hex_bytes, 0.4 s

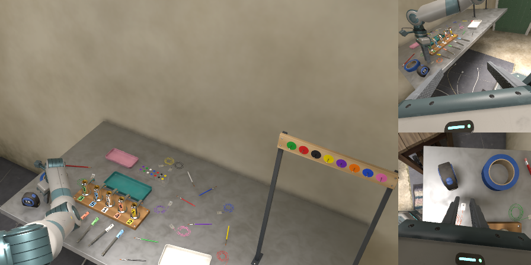R -599 1523 1377, -28 94 20, 58 0 82, 30. L -802 1353 1030, 83 50 23, 24 5 -97, 128. Base. Camera 2347, 3 63 78, 100 -5 0

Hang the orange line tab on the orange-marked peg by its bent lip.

7C68068BB800800800C40806805803800800800000800800800
